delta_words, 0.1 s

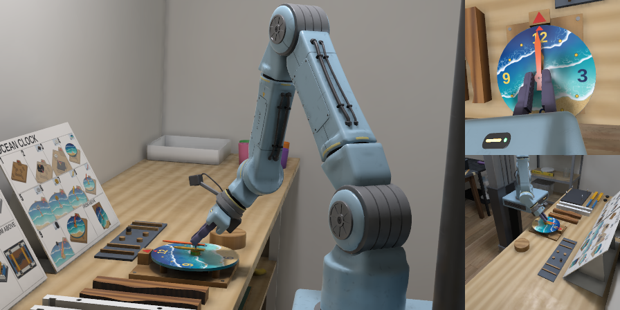R -55 457 1617, -67 74 2, 4 1 100, 13. Base. Camera 534, 1 17 99, 100 -5 0

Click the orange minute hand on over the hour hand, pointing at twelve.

R down 4 tipaway 0 close 13 B500500500
